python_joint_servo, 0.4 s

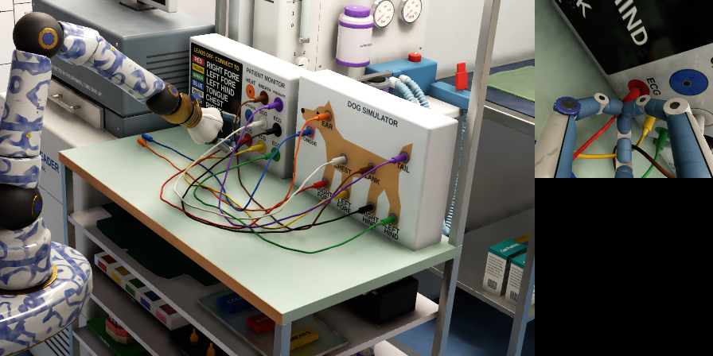R joints -41 13 -39 118 -45 -4 113, 634 36 53, 81 0 -58, 29 -87 41, 1, tips 0 -9 133, 4 3 130, -9 6 133. Torso joints 369. Base. Camera -543 -1580 842, 57 72 -40, 80 -60 5
arm.servo_j([-0.714, 0.228, -0.686, 2.064, -0.780, -0.066, 1.965])
arm.gripper.move(0.001)
arm.move_thumb(0.000, -0.009, 0.133)
arm.move_index(0.004, 0.003, 0.130)
arm.move_middle(-0.009, 0.006, 0.133)
torso.move(0.369)
base.move(0.000, 0.000, 0.000)

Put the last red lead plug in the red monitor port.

arm.servo_j([-0.657, 0.234, -0.633, 2.042, -0.799, -0.066, 1.979])
arm.gripper.move(0.000)
arm.move_thumb(0.000, 0.002, 0.125)
arm.move_index(-0.005, -0.003, 0.122)
arm.move_middle(0.006, -0.003, 0.121)
